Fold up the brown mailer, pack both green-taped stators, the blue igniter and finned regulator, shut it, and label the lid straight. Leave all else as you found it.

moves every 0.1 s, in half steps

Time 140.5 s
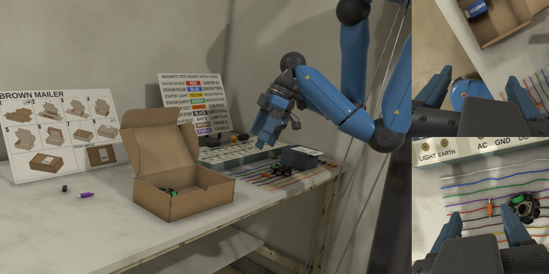C514 R560588597476594522566500575072e645550616 L545566529467594492489505599090e627551506

R453480609500480498500
R457482608500480498500
R464484610500482498500
R470488611502482498500
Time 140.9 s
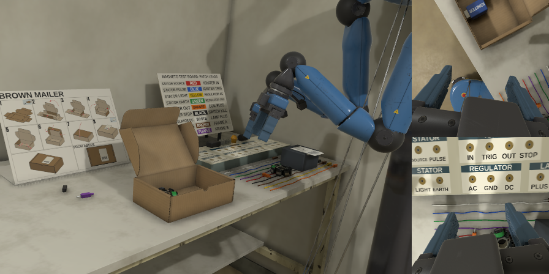C514 R552585621475595517555500584078e644551606 L545566530466594491489505599090e627551506

R476492614502480498500
R485496617499480496500
R489500618499480496500
R489500618502480498500
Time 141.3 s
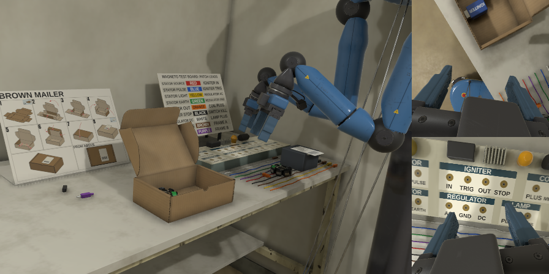C514 R548585646475596512541499591078e632552604 L545566530466594491489505599090e627551506

R491500616502480498500
R491500616499480496500
R493502618499480496500
R495504620501480496500
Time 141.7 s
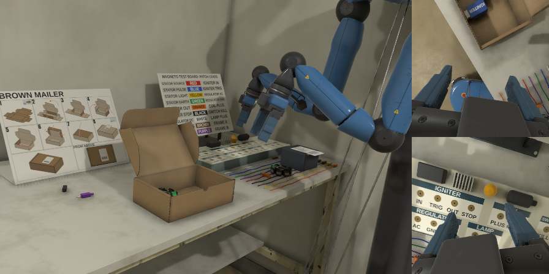C514 R546585672476597507526499596078e618552614 L545566530467594492489505599090e627551506

R501506617499480496500
R509510616500482498500
R515514615500482498500
R520518612501482496500
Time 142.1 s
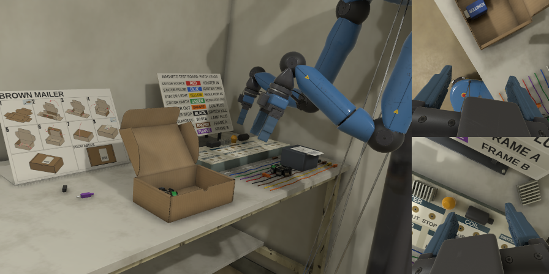C514 R548588698477597503512500599078e609547630 L545566530467594491489505599090e627551506

R526520612501482496500
R530522611499482496500
R529520603500482498500
R518512562
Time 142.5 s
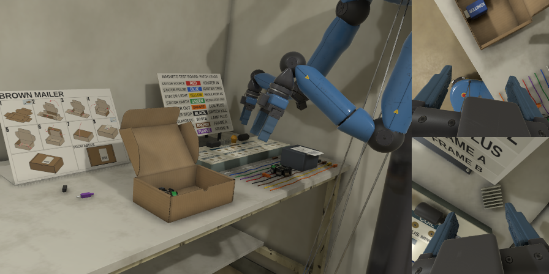C514 R554593720479598499499501600078e604539648 L545566530467594491489505599090e627551506

R505502520
R500498500
hold
R498508500
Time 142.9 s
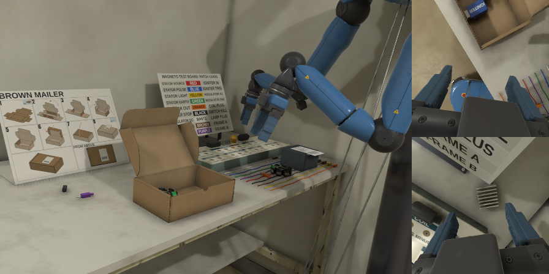C514 R555593721479598500499500600078e604538650 L545566529467594491489505599090e627551506

R498546514501502504500
R499580524501502508500
R500560518501502506500
R501520506
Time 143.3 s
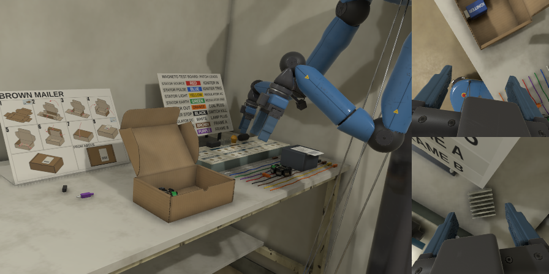C514 R554605725475597500500500600078e604536653 L545566530467594491489505599090e627551506

hold
hold
hold
hold
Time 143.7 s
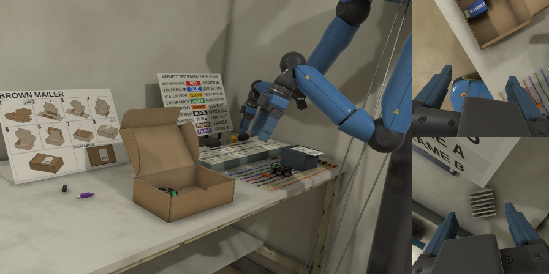C514 R554605724475597501500499600078e604536653 L545566529467594491489505599090e627551506

R499500504
hold
R500500502
hold
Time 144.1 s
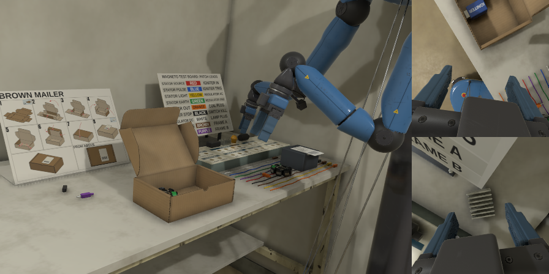C514 R554605725475597501500499600078e604536653 L545566530467594491489505599090e627551506

R500498500
hold
R498510500
R494526499500502500500
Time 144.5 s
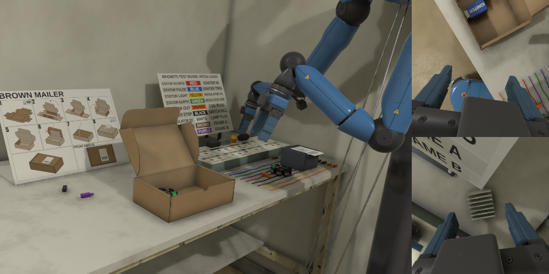C514 R554607725475597501500499600078e603536654 L545566530467594491489505599090e627551506

R492536499
R492536499500502500500
R492530499
R492526499
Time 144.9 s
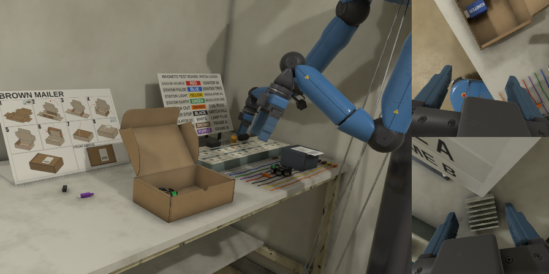C514 R552615725475597501502500600078e601534656 L545566530467594491489505599090e627551506

R494518501
hold
hold
hold
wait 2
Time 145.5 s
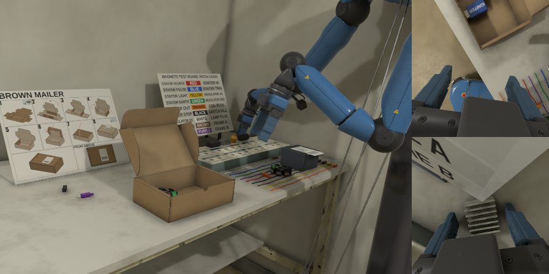C514 R552616725475597501502500600078e600532657 L545566530467594491489505599090e627551506

R500500500500500500460
R500500500500500500460
R500500500500500500460
R500498500500500500460
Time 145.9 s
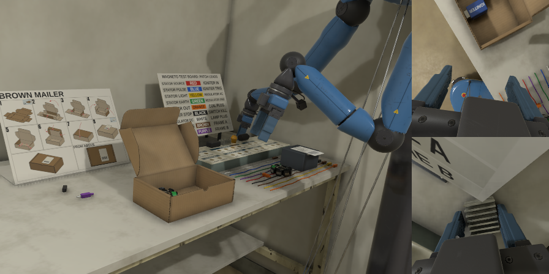C514 R551616725475597501502500600048e600532657 L545566530467594491489505599090e627551506

R500498500500500500460
R502498500500500500490
R500496500500500500490
R500476500500500500490
